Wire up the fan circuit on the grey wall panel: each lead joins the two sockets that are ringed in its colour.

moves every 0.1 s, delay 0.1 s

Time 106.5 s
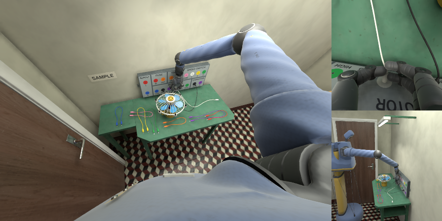C553 R527693461497599510408501460000t500488659i515504659m485511661e592549382 E488553

R500498499t500510493i500496496m500490494
Rt500500497i500506499m500500497
Rt500491499i500515501m500508499
Rt500489500i500516501m500509499
Rt500490501i500512502m500509500
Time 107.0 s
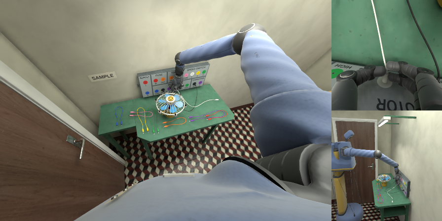C553 R527694461497599510408501460009t500483658i515514659m485516660e592549382 E488553

Rt500496500i500505500m500504500
Ri500501500
hold
Rt500501500
R499498498
R499491497
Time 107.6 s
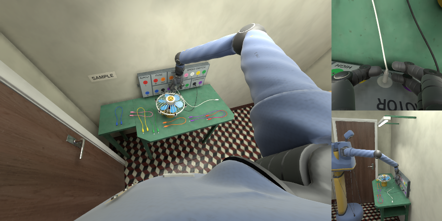C553 R527693461497599510408501460022t500477658i515521660m485522660e592549382 E488553

R499483496
R494476491499497501500
R488475485498494502500
R479470479496489502500
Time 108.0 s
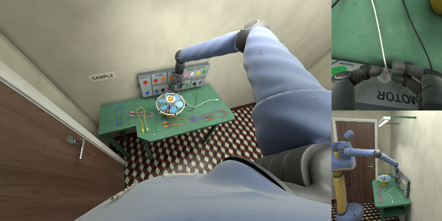C553 R526688459496599510409500459021t500478658i515521660m485522660e595545381 E488553

R471464475494485503500e492479501
R466460471493482503500e489475501
R465459468492479503500e486475501
R466463462492477502500e483475501
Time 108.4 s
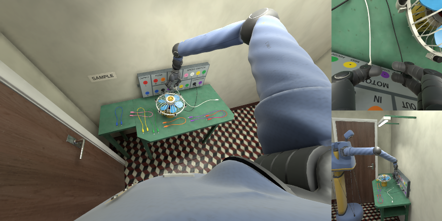C553 R515674449491600502419494442021t500478658i515521660m485522660e594536381 E488553

R467467458493476501500
R468475452495475499500
R469482448496473499500
R469488445497471499500
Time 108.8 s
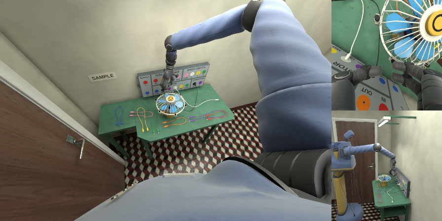C553 R501660429492599489448487416021t500478658i515521660m485522660e587522380 E488553

R470493444498471498500e478494503
R470497444499470498500e474501505
R470501444499468499500
R469505444500466499500
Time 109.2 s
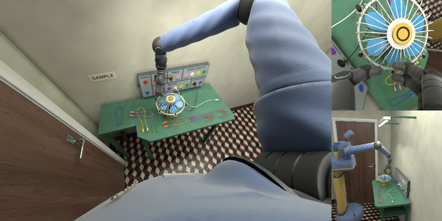C553 R491658409499599486483486402021t500478658i515521660m485522660e580519381 E488553

R469510445500465499500
R471517447501464500500e458499503
R475523450501463501500e459502502
R482529456501462502500e465507502
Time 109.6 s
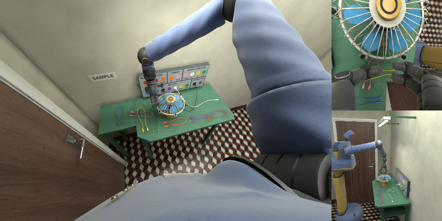C553 R478664383507599490540488409021t500478658i515521660m485522660e560517383 E488553

R488533462501461503500
R493536469501461504500e485526505
R498537475501461504500e497536507
R501538478500461505500e510548508
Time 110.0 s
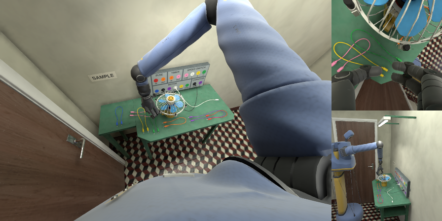C553 R474676370508600495580491440021t500478658i515521660m485522660e552522384 E488553

R502537479500461505500e518556507
R503536481499462504500e516548505
R503532483499465503500
R501525486499472503500
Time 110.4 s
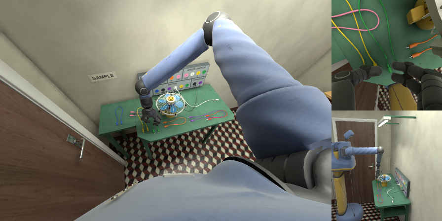C553 R474695360503600497600497500021t500478658i515521660m485522660e555545386 E488553

R500519488499479502500
R501512493499486501500
R501507495499492501500
R501502498500496501500
